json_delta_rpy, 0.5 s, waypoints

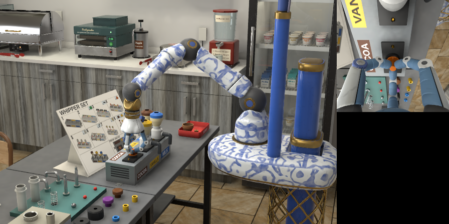R 482 276 112, 1 0 -100, -86 50 0, 9, tips 0 -12 132, 10 7 132, -12 7 132. Base. Camera -308 1913 818, 35 -89 -28, -93 -36 0

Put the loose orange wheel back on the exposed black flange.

{"arm": {"position": {"x": 0.8, "y": -0.6, "z": 20.5}, "rotation": {"roll": 0.0, "pitch": -0.2, "yaw": 0.0}, "grip": 0.18, "thumb": {"thumb_x": 0.0, "thumb_y": -10.9, "thumb_z": -0.2}, "index": {"index_x": 8.8, "index_y": 4.8, "index_z": 0.2}, "middle": {"middle_x": -9.0, "middle_y": 5.3, "middle_z": -0.5}}}
